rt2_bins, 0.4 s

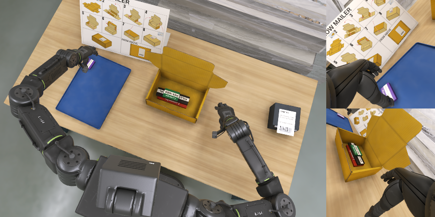R 480 -182 939, 0 0 -100, 86 51 0, 81, tips 13 -11 103, 18 89 104, 3 90 106, -11 90 103, -23 85 87. L 544 477 871, -1 0 -100, -99 13 1, 67, tips 12 1 104, 18 -79 106, 3 -79 106, -11 -79 102, -23 -77 91. Base. Camera 95 -60 2165, 26 9 -96, 37 -93 1

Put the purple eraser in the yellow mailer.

0 128 128 128 128 128 128 0 128 128 128 128 128 128 128 128 128 128 128 128 128 128 128 128 130 127 128 128 128 45 128 128 128 128 128 128 128 128 128 128 128 128 128 128 128 128 128 128
